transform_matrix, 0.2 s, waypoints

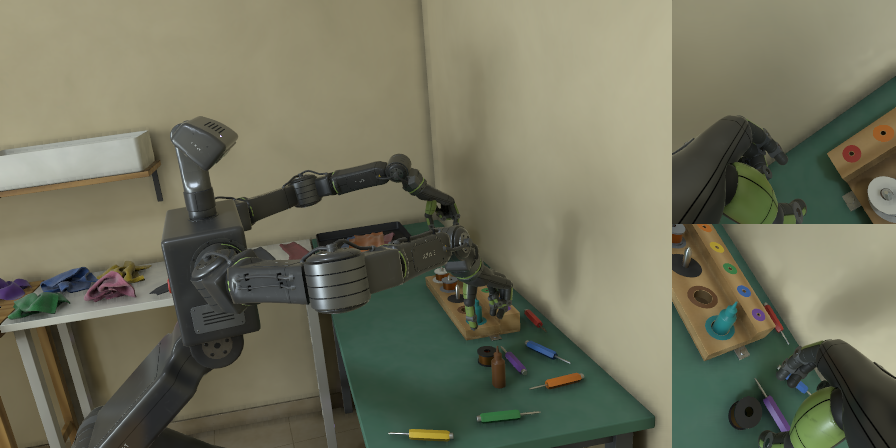R 550 -282 107, 0 -1 -100, 93 37 0, 55, tips 15 12 125, 24 82 125, 6 82 125, -10 41 66, -21 39 59. L 675 190 148, 3 -4 -100, -99 16 -4, 25, tips 15 -19 124, 15 -75 125, 6 -43 74, -10 -40 66, -21 -39 60. Base. Camera 55 -1254 663, 20 94 -29, 96 -24 -12
right matrix: -0.374 0.928 0.002 0.550 0.927 0.374 -0.013 -0.282 -0.013 -0.003 -1.000 0.107; gripper: 0.055; thumb: 0.015 0.012 0.125; index: 0.024 0.082 0.125; middle: 0.006 0.082 0.125; ring: -0.010 0.041 0.066; little: -0.021 0.039 0.059
left matrix: -0.159 -0.987 0.034 0.675 -0.987 0.158 -0.039 0.190 0.033 -0.040 -0.999 0.148; gripper: 0.025; thumb: 0.015 -0.019 0.124; index: 0.015 -0.075 0.125; middle: 0.006 -0.043 0.074; ring: -0.010 -0.040 0.066; little: -0.021 -0.039 0.060
base: 0.000 0.000 0.000

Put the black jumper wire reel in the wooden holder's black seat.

right matrix: -0.438 0.899 0.002 0.551 0.899 0.438 -0.013 -0.278 -0.012 -0.003 -1.000 0.089; gripper: 0.056; thumb: 0.015 0.011 0.125
left matrix: -0.159 -0.987 0.034 0.675 -0.987 0.158 -0.040 0.190 0.034 -0.039 -0.999 0.148; index: 0.016 -0.075 0.125
